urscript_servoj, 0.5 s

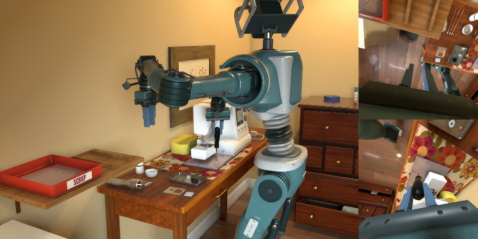R joints 65 44 -86 135 -120 106 145, 312 -179 952, 12 -24 -96, 84 54 -3, 25. L joints 91 77 -79 123 97 -99 46, 358 328 1095, 1 0 -100, 1 -100 0, 24. Torso joints 470. Base. Camera -365 1397 1382, 48 -85 -21, -87 -49 -2
servoj([1.1363, 0.7682, -1.5078, 2.3488, -2.0912, 1.8522, 2.5312]) # right
rq_move(196) # right
servoj([1.5854, 1.3475, -1.3791, 2.1391, 1.6844, -1.7346, 0.8077]) # left
rq_move(199) # left
set_torso([0.470])
set_base([0.000, 0.000, 0.0000])

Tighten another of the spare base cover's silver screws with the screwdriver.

servoj([1.1970, 0.7722, -1.5610, 2.3475, -2.0581, 1.8161, 2.4427]) # right
rq_move(254) # right
servoj([1.5840, 1.3483, -1.3799, 2.1389, 1.6833, -1.7332, 0.8068]) # left
rq_move(198) # left
